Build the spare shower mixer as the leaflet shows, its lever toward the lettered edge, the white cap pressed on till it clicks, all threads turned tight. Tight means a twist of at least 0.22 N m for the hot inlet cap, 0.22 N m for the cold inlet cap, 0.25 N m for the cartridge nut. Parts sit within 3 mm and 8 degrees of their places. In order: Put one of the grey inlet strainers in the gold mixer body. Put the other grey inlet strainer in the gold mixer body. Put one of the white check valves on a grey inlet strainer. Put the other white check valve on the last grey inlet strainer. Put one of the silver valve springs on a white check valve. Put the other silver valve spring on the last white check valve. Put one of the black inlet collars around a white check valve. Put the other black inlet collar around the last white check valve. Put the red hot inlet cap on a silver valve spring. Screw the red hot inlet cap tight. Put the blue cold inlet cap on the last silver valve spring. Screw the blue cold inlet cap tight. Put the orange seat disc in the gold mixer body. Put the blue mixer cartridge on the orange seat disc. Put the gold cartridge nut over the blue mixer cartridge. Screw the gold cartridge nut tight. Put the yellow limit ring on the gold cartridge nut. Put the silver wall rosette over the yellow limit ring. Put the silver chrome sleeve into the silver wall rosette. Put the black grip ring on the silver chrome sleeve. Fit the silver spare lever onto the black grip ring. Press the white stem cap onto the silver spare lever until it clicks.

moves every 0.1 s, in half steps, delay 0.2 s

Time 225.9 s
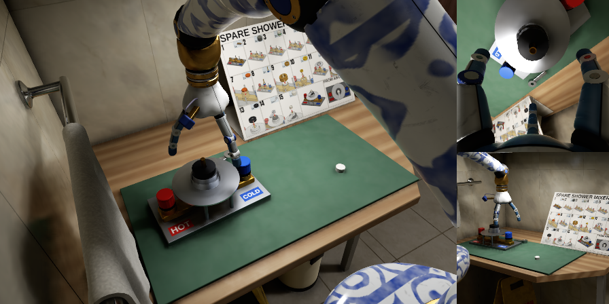C540 R483609387500600500434500575142t500418647i571541646m429541646e515515320

R505504513t500508500i491494500m510494500
R507506519500506500500t500506500i490494500m510494500
R509508522500510500500i490494500m510494500
R509510527500516500500t500505499i490495500m510494500
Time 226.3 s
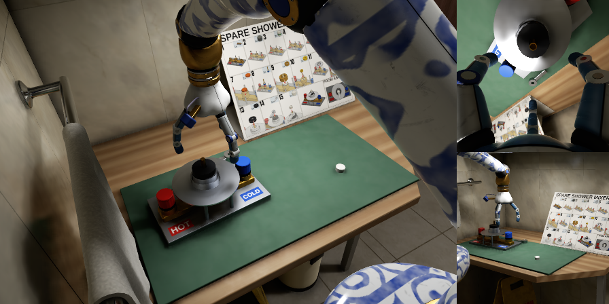C540 R484609389500600500435500576122t500431647i560535647m441534647e515515321

R512512530500520500500t500506500i490495500m510494500
R513512533500526500500t500508500i490494500m510494500
R514514536500534500500t500508500i490494500m510494500
R513514537502540501500t500509500i490494500m510494500
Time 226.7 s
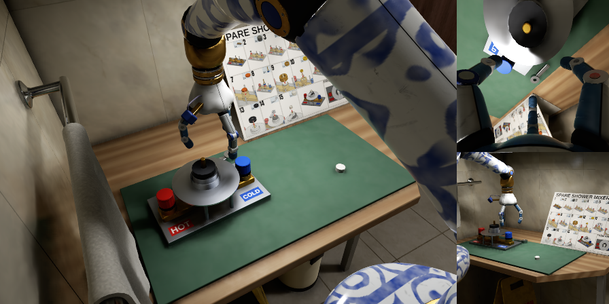C540 R486611395500600500443500582099t500438647i549528647m452527647e515519325

R513514537502542501500t500508500i490494500m511494500
R514516536502542501500t500508500i489494500m511494500
R512520535500542500500t500509500i489494500m510494500
R511524532500542500500t500512500i495497500m505497500
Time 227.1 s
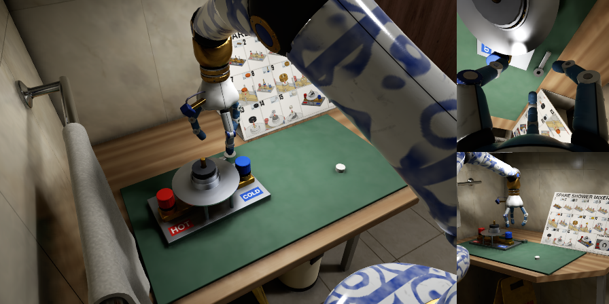C540 R489614403500600500469500595075t500448647i537521647m464520647e514525330

R512528530500540500500t500512500i495497500m504498500
R510530525502534501500t500512500
R508532520502528501500t500502499i495497499m505498499
R504532515502522501500t500504498i491495497m508495497
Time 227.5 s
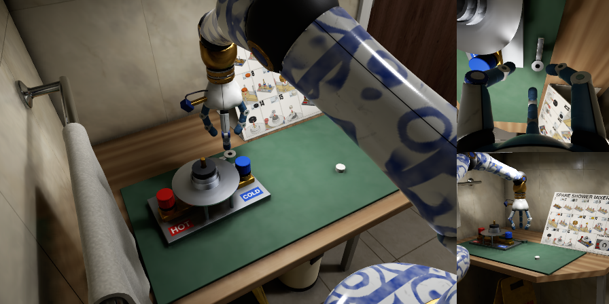C540 R491619410500600499500501600053t500461647i528516647m473516647e513532336

R504530511500516500500t500504500i499500500m501500500
R504526506500510500500t500505499i498498499m502499499
R501522503t500507499i496497499m504498499
R500518500t500501501i503501501m497502501
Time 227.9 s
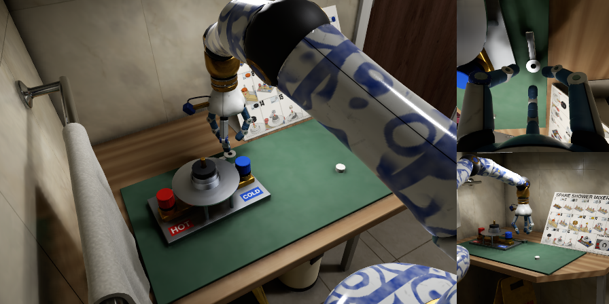C540 R493626413500600500517500599039t500467646i521513645m479512645e513538339

R500512500t500500501
R500506500
hold
Ri501501500m499500500
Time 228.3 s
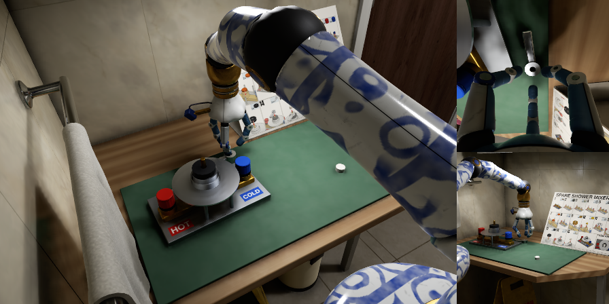C540 R493630414500600500519500598039t500471646i523513646m477514646e512540340

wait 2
R501508498t500502499i497498499m502499499
R499516497t500506498i492495497m508496497
R498526499t500502499i497498499m503499499
R500532500t500506499i493496498m507496498e493518501
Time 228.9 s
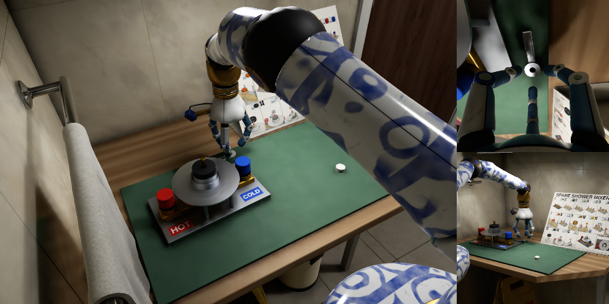C540 R493631414500600500519500598042t500471646i525514647m475514646e512540340

R500526500t500497502i504503502m496502502e493516501
R498516499m496502502e496510500
Rt500496501
R502502501
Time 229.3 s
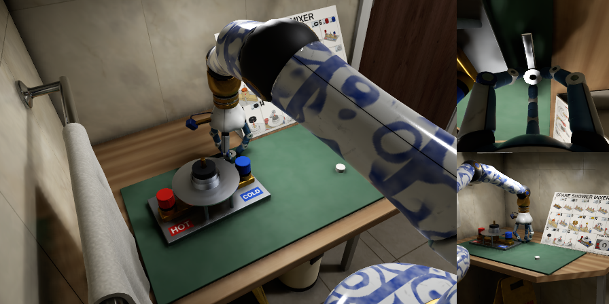C540 R493637413500600500519500598030t500476645i519511645m480512645e511543341

Rt500504500i498498500m502499500
Rt500505500i496497500m504497500
hold
Rt500505500i495497500m504497500
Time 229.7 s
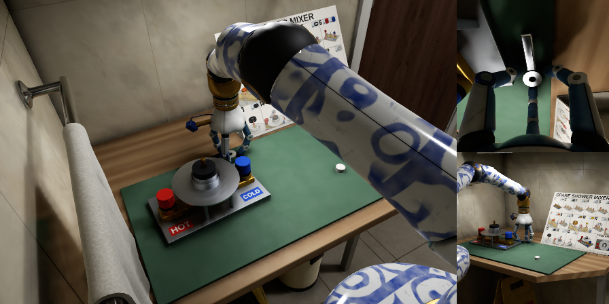C540 R493638413500600500519500598039t500473646i524514647m476514647e511544341

Rt500505500i495497500m504498500
Rt500505500i495497500m504498500
R500500500500502500500t500503499i495498498m504498499
Rt500507496i489494494m510494495
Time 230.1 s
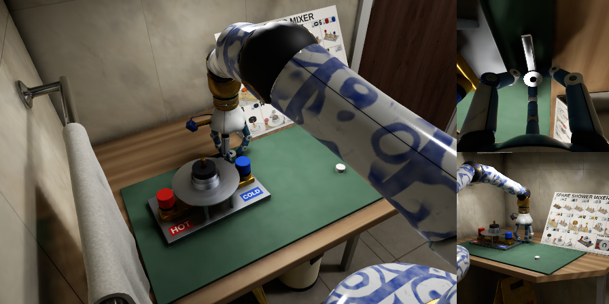C540 R493638414500600500519500598029t500478647i520511647m480511647e511544341

R501502498500500500500t500512493i483491490m515491491
Rt500512494i483490491m516491491
Ri484491492
hold
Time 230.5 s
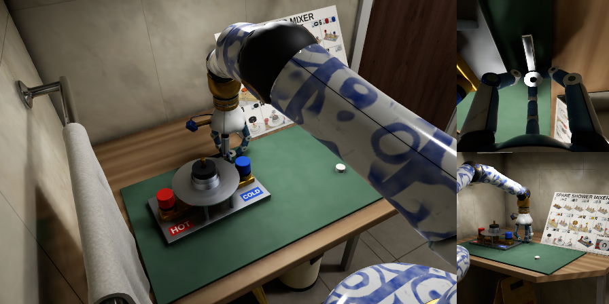C540 R493638414500600500520500598026t500480646i518511647m482510647e511544341

Rm515493492
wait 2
R500490500
R500480500
R502460501500492500500
R501440498500482500500
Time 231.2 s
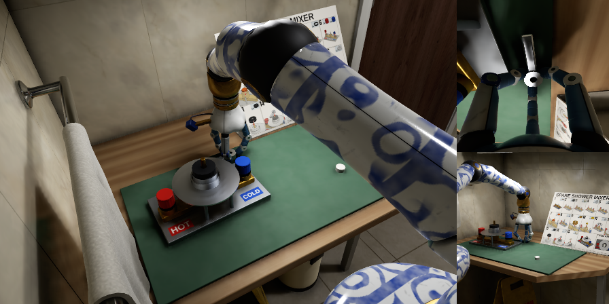C540 R493637413500600500519500598025t500480646i518510646m482510646e511543341

R497424488500466500500
R491418473500446500500
R483420456500426500500
R479426443501412498500
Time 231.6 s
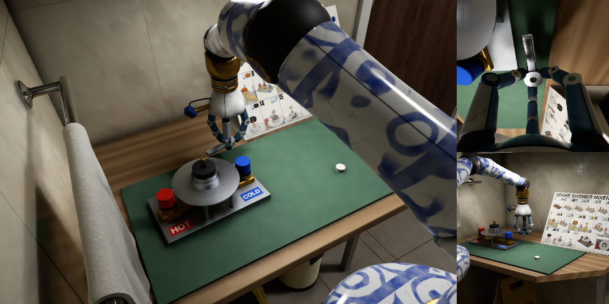C540 R492624412500600501500499600025t500480646i518510646m482510646e513536338

R477434436504408497500i485490492
R477442431508406497500e513430435
R475446428513406495500
R471448422513410495500
